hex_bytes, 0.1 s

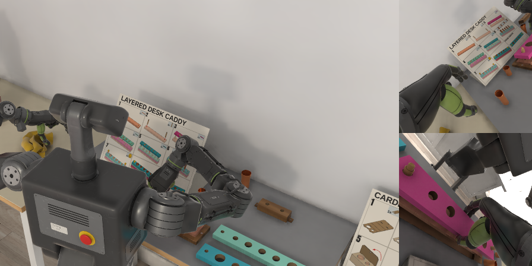R -91 1231 1368, -26 96 12, -54 -4 -84, 51, tips 14 13 124, 23 79 125, 6 80 125, -10 43 56, -22 41 51. L -479 1118 1577, 32 94 16, -78 35 -52, 70, tips 15 -5 124, 24 -89 125, 6 -90 125, -10 -40 66, -21 -39 59. Base. Camera 1300, 3 57 82, 100 -4 0

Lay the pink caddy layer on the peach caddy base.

80A8058208008008009E380080080080080080080080080080080080080080080080080080080080080044F800800800800800800800800800800800800800800800800800800
